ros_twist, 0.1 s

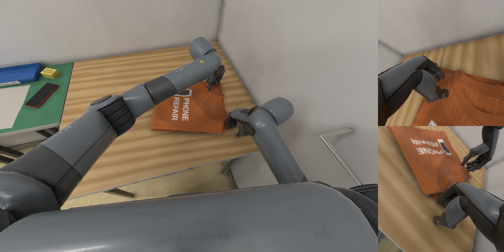R 393 -230 21, -15 -5 -99, 93 33 -15, 35, tips 17 21 123, 26 72 125, 6 72 124, -15 72 121. L 619 -171 58, -10 7 -99, -71 70 12, 31, tips 17 -23 123, 26 -70 124, 6 -70 125, -15 -70 121. Base. Camera 116 -7 564, 50 -5 -86, -10 -99 0

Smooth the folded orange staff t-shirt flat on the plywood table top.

right_twist: {linear: {x: 0.000, y: 0.000, z: 0.000}, angular: {x: 0.00, y: 0.00, z: 0.00}}
right_gripper: {position: 0.036}
right_thumb: {thumb_x: 0.000, thumb_y: 0.000, thumb_z: 0.000}
right_index: {index_x: 0.000, index_y: 0.000, index_z: 0.000}
right_middle: {middle_x: 0.000, middle_y: 0.000, middle_z: 0.000}
right_ring: {ring_x: 0.000, ring_y: 0.000, ring_z: 0.000}
left_twist: {linear: {x: 0.014, y: -0.024, z: -0.033}, angular: {x: 0.00, y: 0.00, z: 0.00}}
left_gripper: {position: 0.030}
left_thumb: {thumb_x: 0.000, thumb_y: 0.000, thumb_z: 0.000}
left_index: {index_x: 0.000, index_y: 0.000, index_z: 0.000}
left_middle: {middle_x: 0.000, middle_y: 0.000, middle_z: 0.000}
left_ring: {ring_x: 0.000, ring_y: 0.000, ring_z: 0.000}
cmd_vel: {linear: {x: 0.000, y: 0.000}, angular: {z: 0.00}}
